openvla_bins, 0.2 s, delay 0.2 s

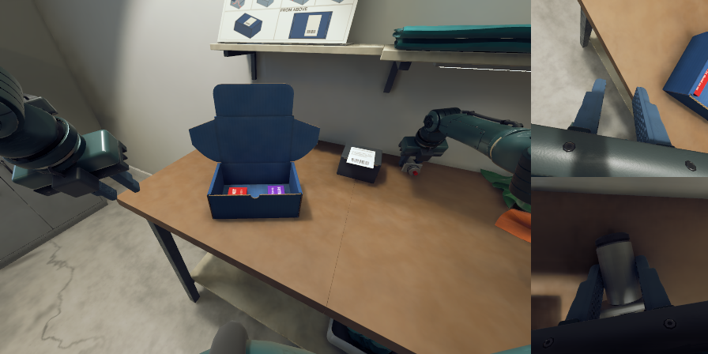R 518 -51 693, 20 49 85, 97 4 -25, 34. L -268 23 358, -1 45 89, 92 -35 18, 30. Base. Head -9 36. Camera 391, 0 -81 -59

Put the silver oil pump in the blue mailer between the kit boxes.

115 134 106 125 132 123 66 128 128 128 128 128 128 70 128 128 128 128 128
